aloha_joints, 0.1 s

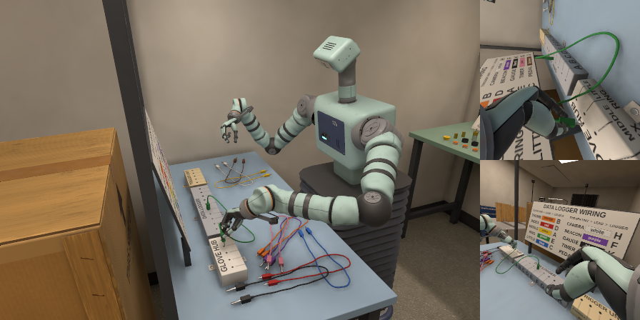R joints 26 32 24 124 113 -114 62, 437 -244 1058, 0 64 -77, 95 25 21, 14, tips 13 21 104, 13 58 105, 5 37 63. L joints 54 60 -53 100 66 -42 -22, 597 197 910, 62 16 -76, -26 97 0, 0, tips 5 -28 104, 15 -44 105, 5 -37 53. Torso joints 248. Base. Camera 763 1023 1535, -25 -88 -40, -95 29 -5
[0.938, 1.046, -0.925, 1.741, 1.154, -0.726, -0.381, 0.00, 0.005, -0.028, 0.104, 0.015, -0.044, 0.105, 0.005, -0.037, 0.053, 0.446, 0.563, 0.420, 2.160, 1.976, -1.998, 1.077, 0.17, 0.013, 0.021, 0.104, 0.013, 0.058, 0.105, 0.005, 0.037, 0.063, 0.248, 0.000, 0.000, 0.000]

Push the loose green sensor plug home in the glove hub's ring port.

[0.938, 1.046, -0.924, 1.741, 1.153, -0.726, -0.381, 0.01, 0.015, -0.052, 0.095, 0.018, -0.022, 0.094, 0.005, -0.037, 0.054, 0.446, 0.563, 0.420, 2.159, 1.976, -1.998, 1.076, 0.18, 0.013, 0.021, 0.105, 0.013, 0.058, 0.105, 0.005, 0.037, 0.062, 0.248, 0.000, 0.000, 0.000]
